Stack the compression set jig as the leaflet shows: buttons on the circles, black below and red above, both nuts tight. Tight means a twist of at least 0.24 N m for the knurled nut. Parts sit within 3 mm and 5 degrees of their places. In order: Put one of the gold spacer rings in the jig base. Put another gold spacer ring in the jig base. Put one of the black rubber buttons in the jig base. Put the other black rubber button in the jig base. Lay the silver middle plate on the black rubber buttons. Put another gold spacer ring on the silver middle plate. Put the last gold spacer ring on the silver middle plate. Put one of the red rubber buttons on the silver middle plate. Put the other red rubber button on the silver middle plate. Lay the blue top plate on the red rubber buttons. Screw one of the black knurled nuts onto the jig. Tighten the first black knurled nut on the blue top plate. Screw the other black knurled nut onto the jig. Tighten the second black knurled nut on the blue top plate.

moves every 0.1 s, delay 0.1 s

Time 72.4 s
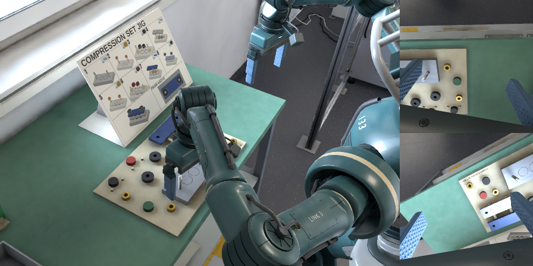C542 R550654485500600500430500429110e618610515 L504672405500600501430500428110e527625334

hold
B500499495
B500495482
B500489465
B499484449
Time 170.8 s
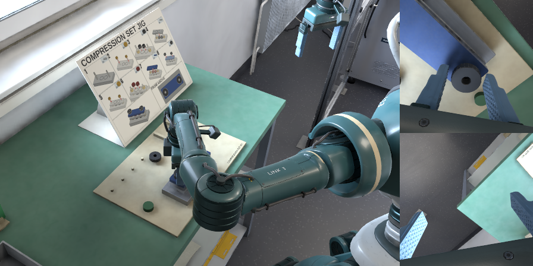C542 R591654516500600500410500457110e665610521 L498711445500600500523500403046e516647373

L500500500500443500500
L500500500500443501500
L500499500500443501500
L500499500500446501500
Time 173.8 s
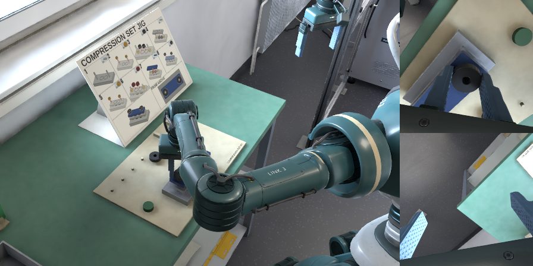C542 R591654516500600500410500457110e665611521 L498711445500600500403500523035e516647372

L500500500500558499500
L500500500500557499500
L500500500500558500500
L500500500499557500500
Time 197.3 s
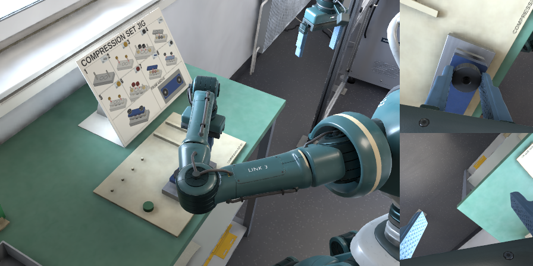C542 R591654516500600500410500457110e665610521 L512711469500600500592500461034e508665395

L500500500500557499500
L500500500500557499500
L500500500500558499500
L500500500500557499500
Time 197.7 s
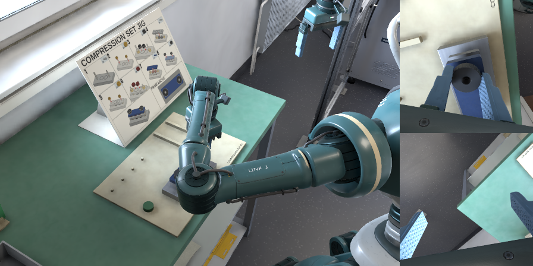C542 R591654516500600500410500457110e665610521 L512711469499600500536500407034e508665395

L500500500500557499500
L500500500500558499500
L500500500499558499500
L500500500499558499500e499497501
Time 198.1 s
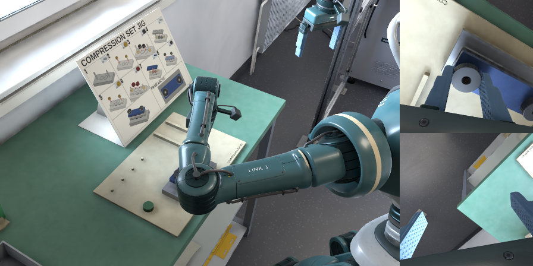C542 R591654516500600500410500457110e665610521 L512711469500600500456500410034e508665394

L500500500500558500500
L500500500500557500500
L500500500500558500500
L500500500500558499500
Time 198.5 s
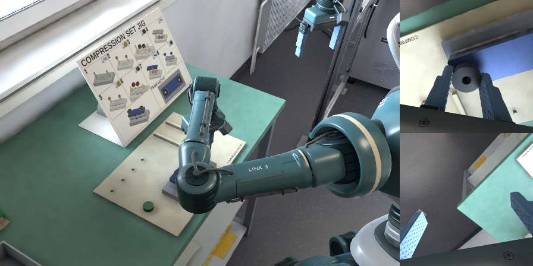C542 R591654516500600500410500457110e665611520 L512711469500600500404500471034e507664394

L500500500500558499500
L500500500500558499500
L500500500500558499500
L500500500499558499500
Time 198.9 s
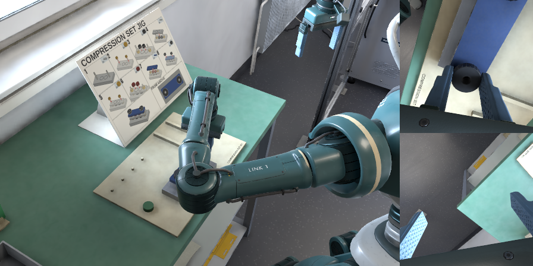C542 R591654516500600500410500457110e665611520 L512711469500600500415499552034e508664394

L500500500499557499500
L500500500500557499500
L500500500500558499500
L500500500500558499500
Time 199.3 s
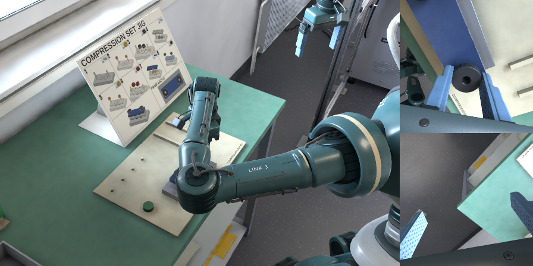C542 R591654516500600500410500457110e665611520 L512711469500600500470500595034e508664394

L500500500499558499500
L500500500499558500500
L500500500500558500500e500497500
L500500500500558500500
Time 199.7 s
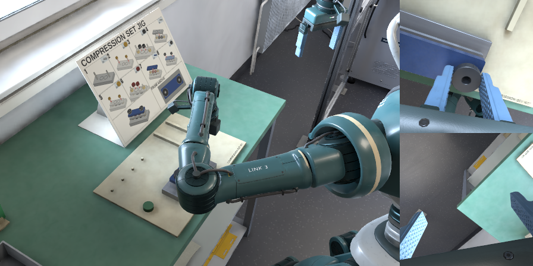C542 R591654516500600500410500457110e665610521 L512711469500600500559500581034e508664394

L500500500500557499500
L500500500500554499500
L500500500500535499500
L500500500500514500500
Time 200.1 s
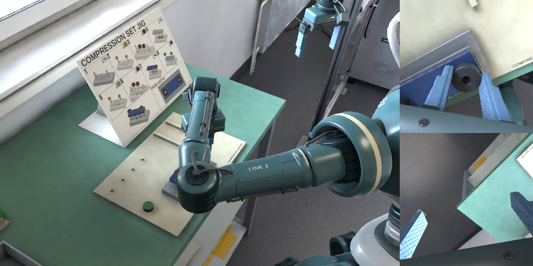C542 R591654516500600500410500457110e665610521 L512711469500600500599500517034e508664394

hold
hold
L500500500500500500512
L500500500500496500500
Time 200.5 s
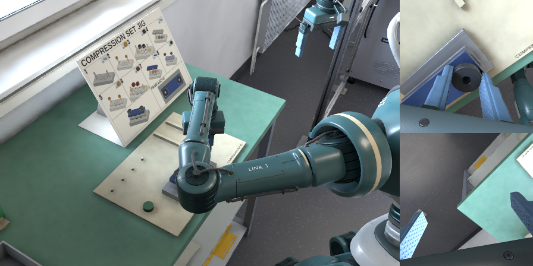C542 R591654516500600500410500457110e665610521 L512711469500600500599500512037e508664394

L500500500500477500500
L500500500500456500500
L500500500500445500500
L500500500500443500500
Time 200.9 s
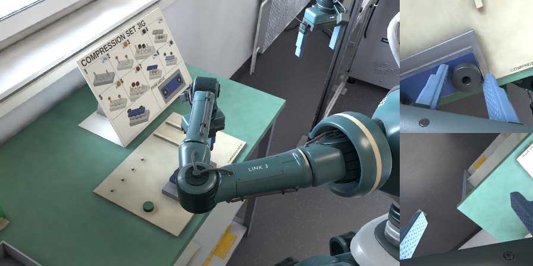C542 R591654516500600500410500457110e665610521 L512711469500600500580500559046e508664394

L500500500500444501500
L500500500500443501500
L500500500500443501500e499496500
L500500500500442500500
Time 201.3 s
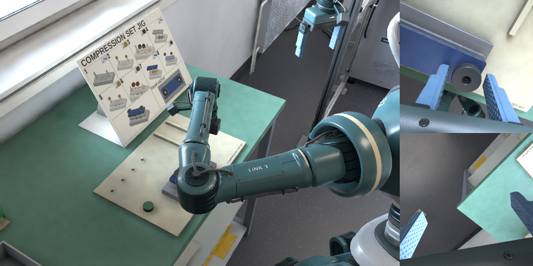C542 R591654516500600500410500457110e665611521 L512711469500600500512500599046e507664394

L500499500500443500500
L500500500500443500500
L500500500500443501500
L500500500500443501500
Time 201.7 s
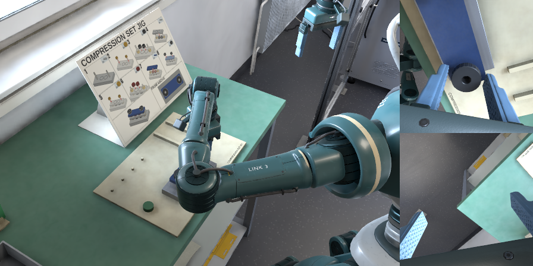C542 R591654516500600500410500457110e665611520 L512711469500600500435500576046e507664394

L500500500500443500500
L500500500500443500500
L500500500500442500500
L500500500500443501500
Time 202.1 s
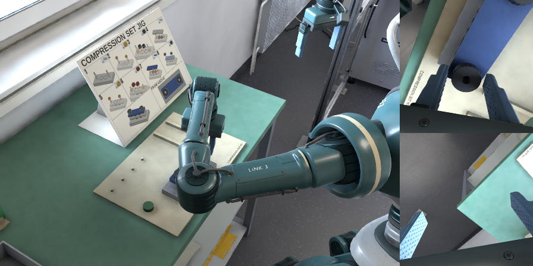C542 R591654516500600500410500457110e665611520 L512711469500600500401500515046e507664394

L500500500500443500500
L500500500500443500500
L500500500500442500500
L500500500500442501500
